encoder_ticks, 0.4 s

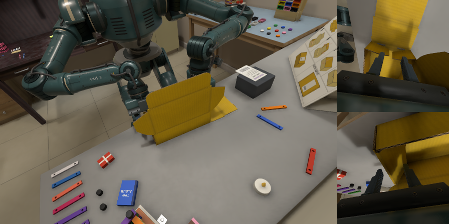R joints 70 31 -84 109 44 -85 76, 497 -85 757, 49 0 -87, -2 100 -2, 50. L joints 74 32 -78 95 76 -94 -26, 478 121 774, 3 0 -100, 100 4 3, 41. Torso joints 255. Base. Camera 873 -94 1198, -68 15 -72, 35 93 -14
2843,2400,1094,3283,2551,1082,2914,50,2892,2408,1163,3132,2908,977,1753,41,255,0,0,2048

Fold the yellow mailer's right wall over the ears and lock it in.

2811,2423,1052,3328,2362,1117,2983,49,2872,2404,1151,3119,2904,995,1743,40,253,0,0,2048
